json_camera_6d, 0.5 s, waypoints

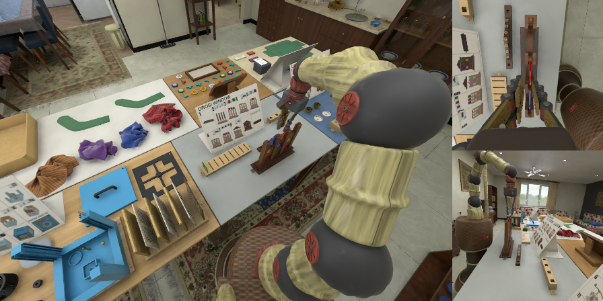R 271 -114 806, 0 58 82, 59 66 -46, 16. Base. Camera 878, 0 -58 -81
{"arm": {"position": [0.271, -0.114, 0.806], "rotation": [0.809, -0.479, 0.341, 0.588, 0.663, -0.464], "gripper": 0.016}, "base": [0.000, 0.000, 0.000]}

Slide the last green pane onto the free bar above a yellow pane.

{"arm": {"position": [0.121, -0.070, 0.823], "rotation": [0.362, -0.758, 0.542, 0.932, 0.297, -0.207], "gripper": 0.016}, "base": [0.000, 0.000, 0.000]}
